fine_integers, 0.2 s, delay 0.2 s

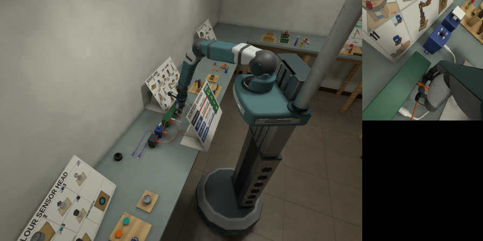R 431 -331 32, 32 50 -81, -35 -73 -59, 0, tips 17 36 106, 19 55 108, 7 45 63. Base. Camera 430 766 1043, -2 -72 -70, -100 3 0
43087,-33123,3227,-24638,5876,-2683,0,1738,3580,10555,1879,5530,10759,679,4484,6264,0,0,0

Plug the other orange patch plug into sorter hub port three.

44326,-33666,3309,-24678,5817,-2622,0,2068,5504,9530,2367,3448,9060,680,4486,6255,4,0,1
